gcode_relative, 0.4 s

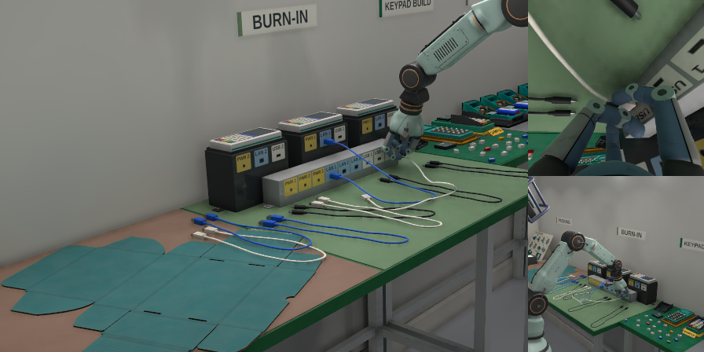R 575 -31 827, 29 -8 -96, 96 2 29, 14, tips 0 28 98, 9 -2 127, -8 -3 126. Base. Camera -528 1545 1338, 69 -67 -27, -70 -71 -6

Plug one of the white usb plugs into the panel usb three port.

G91 G1 X8.7 Y-0.1 Z-0.7 A3.6 B0.1 C-0.4 S0.6
M100 (thumb) 0.0 0.0 -0.3
M100 (index) 2.0 0.4 1.5
M100 (middle) -3.7 -0.5 1.9
